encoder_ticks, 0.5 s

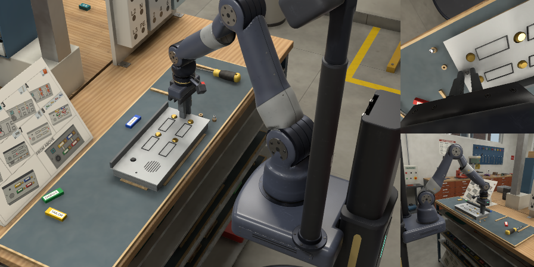R joints 20 38 92 0 50 166, 473 -146 60, 0 1 -100, 10 99 1, 17. Torso joints 542. Base. Camera -330 1218 1293, 37 -67 -64, -88 -47 -2
2271,2479,3098,2053,2617,3935,17,542,0,0,2048

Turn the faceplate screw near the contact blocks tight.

2271,2479,3097,2051,2619,3674,15,542,0,0,2048
